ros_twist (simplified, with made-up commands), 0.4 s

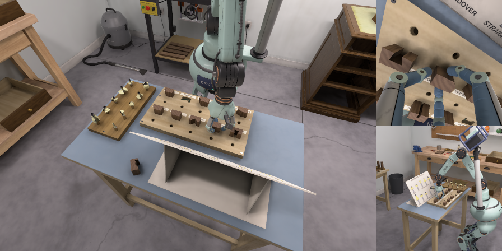R 387 134 26, 0 -2 -100, 0 -100 2, 35, tips 0 -25 146, 23 12 146, -23 12 146. Base. Camera 845 191 612, -57 -23 -79, -36 93 -1

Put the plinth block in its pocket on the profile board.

twist: {linear: {x: 0.000, y: 0.000, z: 0.017}, angular: {x: 0.00, y: 0.00, z: 0.00}}
gripper: {position: 0.036}
thumb: {thumb_x: 0.000, thumb_y: 0.000, thumb_z: 0.000}
index: {index_x: -0.003, index_y: 0.001, index_z: 0.000}
middle: {middle_x: 0.000, middle_y: 0.000, middle_z: 0.000}
cmd_vel: {linear: {x: 0.000, y: 0.000}, angular: {z: 0.000}}
